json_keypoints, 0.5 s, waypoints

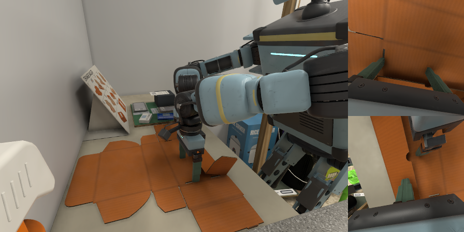R 467 -83 33, 3 22 -98, 100 -4 2, 0. L 522 43 15, 1 0 -100, -2 -100 0, 109. Base. Camera 704 481 377, -27 -89 -38, -96 30 -1
{"right": {"points": [464.3, -108.5, 150.2, 457.3, -82.2, 32.9, 477.3, -83.0, 33.2]}, "left": {"points": [520.9, 42.4, 134.9, 520.6, -22.1, 14.8, 523.1, 107.2, 15.0]}, "base": [0.0, 0.0, 0.000]}

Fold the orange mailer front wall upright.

{"right": {"points": [434.8, -107.1, 184.0, 424.5, -82.6, 66.6, 444.5, -83.3, 66.4]}, "left": {"points": [520.3, 41.9, 121.9, 518.7, -21.7, 1.2, 522.2, 108.3, 2.7]}, "base": [-0.1, 0.2, 0.000]}
